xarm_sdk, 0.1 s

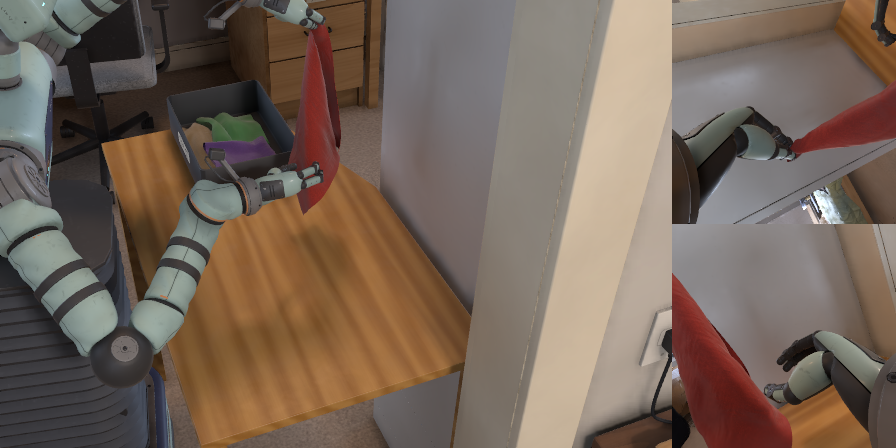R 561 -133 1010, 55 80 -24, 83 -52 20, 30, tips 13 18 104, 18 61 105, 4 60 105. L 602 -40 1241, 62 53 -58, -65 76 1, 0, tips 10 -36 105, 18 -38 104, 5 -41 107. Base. Camera 372 -1352 1877, 15 76 -63, 98 -20 0
right.set_servo_cartesian([560.7, -133.4, 1010.0, 139.2, -71.8, 97.4])
right.set_gripper_position(319)
right.move_thumb(12.8, 17.8, 104.3)
right.move_index(17.6, 60.9, 105.4)
right.move_middle(3.5, 60.3, 105.2)
left.set_servo_cartesian([601.9, -40.1, 1240.9, 179.5, 54.8, -140.2])
left.set_gripper_position(0)
left.move_thumb(10.5, -35.8, 105.4)
left.move_index(18.3, -37.8, 104.0)
left.move_middle(5.5, -41.3, 106.6)
base.move(0.0, 0.0, 0.0)

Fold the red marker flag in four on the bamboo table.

right.set_servo_cartesian([560.8, -133.4, 1010.0, 139.2, -71.8, 97.4])
right.set_gripper_position(317)
right.move_thumb(12.9, 17.5, 104.3)
right.move_index(17.6, 60.5, 106.0)
left.set_servo_cartesian([602.1, -40.1, 1240.9, 179.5, 54.8, -140.2])
left.move_thumb(15.4, -61.3, 94.3)
left.move_index(15.4, -24.3, 96.9)
left.move_middle(3.9, -31.8, 101.4)
base.move(0.0, 0.1, 0.0)
